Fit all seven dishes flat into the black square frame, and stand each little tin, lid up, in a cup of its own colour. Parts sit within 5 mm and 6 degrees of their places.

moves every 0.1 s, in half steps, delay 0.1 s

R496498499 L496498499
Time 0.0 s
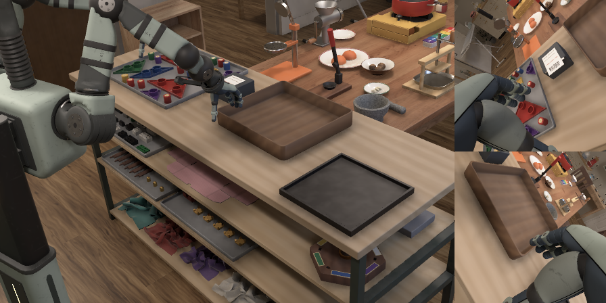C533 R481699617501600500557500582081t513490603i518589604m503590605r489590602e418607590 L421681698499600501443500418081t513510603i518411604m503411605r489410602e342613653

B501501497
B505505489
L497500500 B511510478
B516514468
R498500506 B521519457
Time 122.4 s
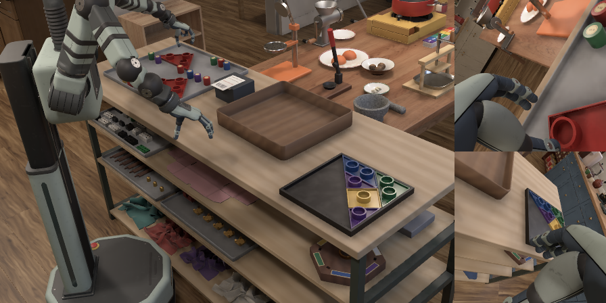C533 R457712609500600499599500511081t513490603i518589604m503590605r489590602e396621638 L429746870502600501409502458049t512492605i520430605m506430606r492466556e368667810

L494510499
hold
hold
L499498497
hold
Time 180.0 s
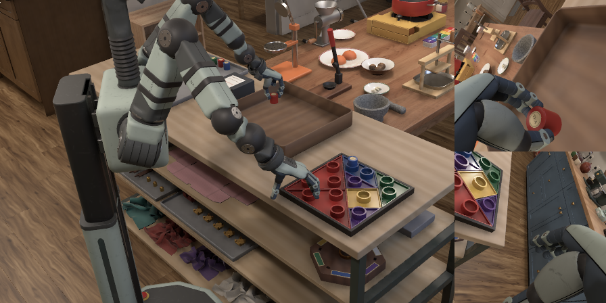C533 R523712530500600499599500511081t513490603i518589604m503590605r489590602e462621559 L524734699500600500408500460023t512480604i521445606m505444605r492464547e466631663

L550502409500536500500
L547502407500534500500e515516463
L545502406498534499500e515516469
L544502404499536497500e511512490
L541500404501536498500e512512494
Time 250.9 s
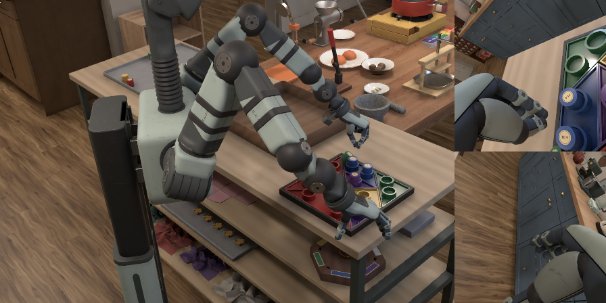C533 R556713491500600499599500512081t513490603i518589604m503590605r489590602e494621520 L578737619500600501400499508000t513465604i520458605m505459605r491465550e504638632

L498504504507486503500t501507501i501492501m501491501r500500502
L498506504508482506500t500519501i501481501m501479501r500501504
L499506506510480507500t500523501i500476500m500476501r500501504
L498506508510480507500t499519500m500482500
L498508508510480507500i499489498
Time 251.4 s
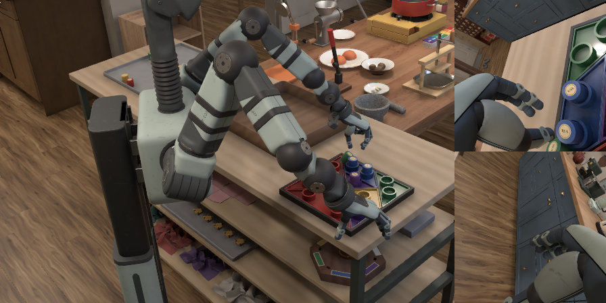C533 R556713491500600499599500512081t513490603i518589604m503590605r489590602e494621520 L578739621493599509401494490040t513487605i520434606m506434606r491466555e505640624

L498508508509480509500m500496499
L498508508508478511500
L500506509509478509500
L498506508509480509500
L498504508508480511500
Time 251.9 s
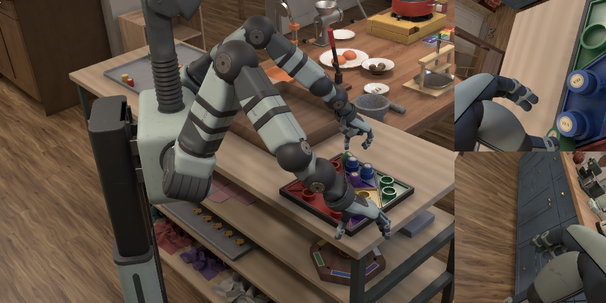C533 R556713491500600499599500512081t513490603i518589604m503590605r489590602e494621520 L578741623483598514405487472045t513490605i520432605m506432605r491466555e508644617

L500504509508478511500
L500506509508480511500
L498506508506480512500
L499504511506480512500
L499504511506480512500
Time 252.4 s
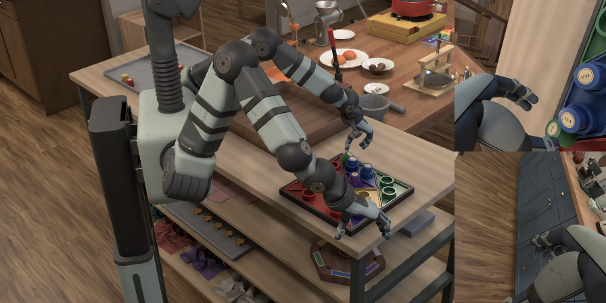C533 R556713491500600499599500512081t513490603i518589604m503590605r489590602e494621520 L578743625470594516414480453045t513490605i520432605m506432605r491466555e512650612

L499502511506478512500
L497502510506480512500
L498506508504482511500
L498508508502484510500
L498512508501488507500
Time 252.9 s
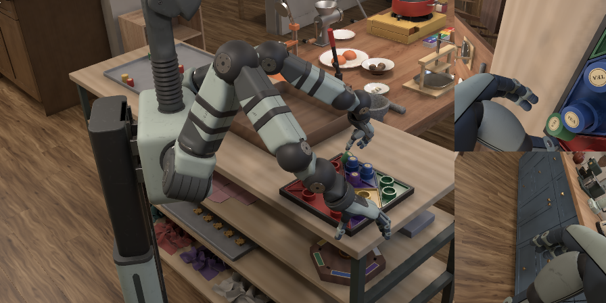C533 R556713491500600499599500512081t513490603i518589604m503590605r489590602e494621520 L578744627457590513426474438045t513490605i520432605m506432605r491466555e516659608

L497516505501494503500
L496510503502496501500
hold
L497498501500500500500
hold
L496500503
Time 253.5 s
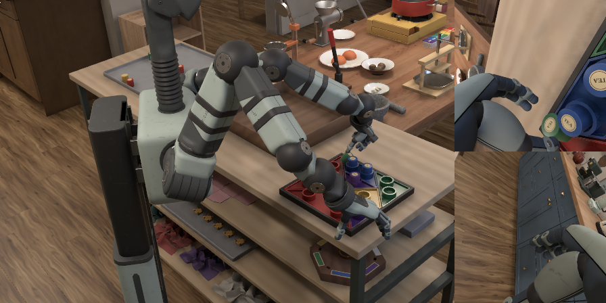C533 R556713491500600499599500512081t513490603i518589604m503590605r489590602e494621520 L578746627455589512429473435045t513490605i520432605m506432605r491466555e517663607

L493508505501502503500
L488516506500502504500
L485520504
L483520503
L485518504
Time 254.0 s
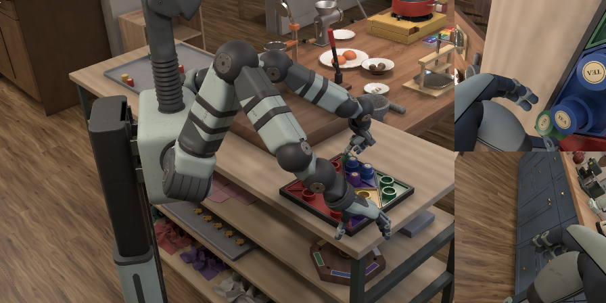C533 R556713491500600499599500512081t513490603i518589604m503590605r489590602e494621520 L576751628453588512429471436045t513490605i520432605m506432605r491466555e517663608

L489514504
L492508503
hold
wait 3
Lt500495500i500504500m500503500
Lt500494500i500505500m500505500
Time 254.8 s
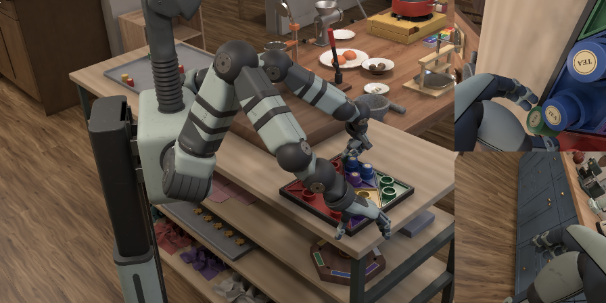C533 R556713491500600499599500512081t513490603i518589604m503590605r489590602e494621520 L574753628454588512429471436042t513488605i520434605m506433605r491466555e518664608

Lt500494500i500505500
Lt500495500i500505500m500505500
Lt500496500i500505500m500505500
Lt500496500i500505500m500505500
Lt500495500i500505500m500505500
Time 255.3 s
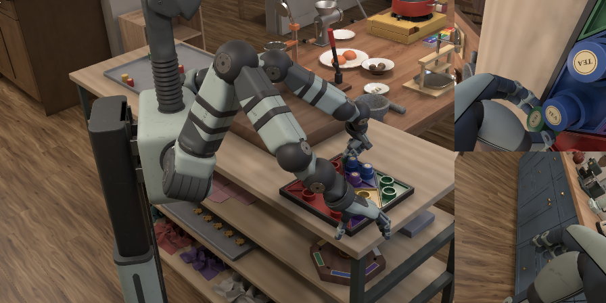C533 R556713491500600499599500512081t513490603i518589604m503590605r489590602e494621520 L574753628454588512429471436027t513481605i520442605m506441605r491466555e518664608

Lt500495500i500505500m500505500
Lt500500499i500499500m500505500
Lt500494498i500502499m500502499
Lt501488497i499504499m499503498r500499498
Lt501483496i499507498m499505497r501500497
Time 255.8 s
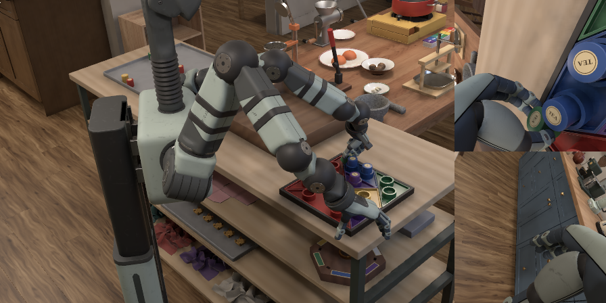C533 R556713491500600499599500512081t513490603i518589604m503590605r489590602e494621520 L574753628453588512429471436025t513480604i520443605m506443605r491466555e518664608

L496496503
L496490503t501486497i499508498m500507498r500500498
L496480503r500500498
L496470503r500500498
L496458503
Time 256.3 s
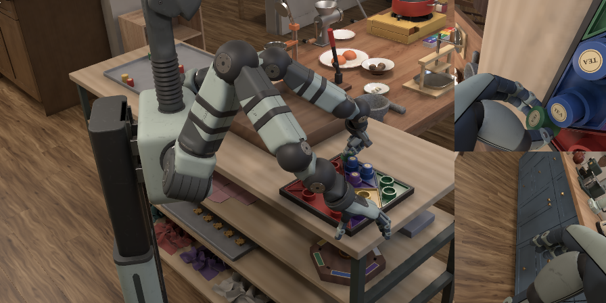C533 R556713491500600499599500512081t513490603i518589604m503590605r489590602e494621520 L574748629454588512429472436024t513479604i520443605m505443605r492466550e517661608

L496450503m500506498r500500498
L504456491500500496500
L516472472500498487500
L527486453498498477500r500499498
L536492444497498470500
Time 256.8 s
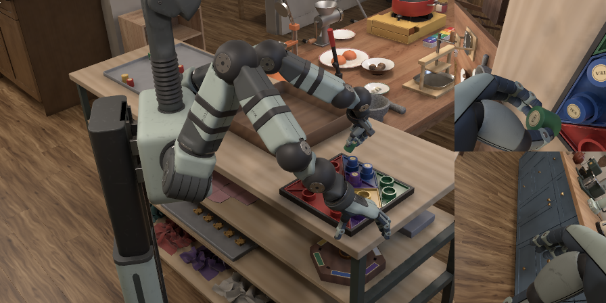C533 R556713491500600499599500512081t513490603i518589604m503590605r489590602e494621520 L579740621465593511427480435024t513479604i520443605m505443605r492466548e514656606

L539494439496498467500
L539496439496496467500e505520485
L539498437496496467500r500499499e510530489
L539502439498498468500e510536485
L534508443499498470500e510542485
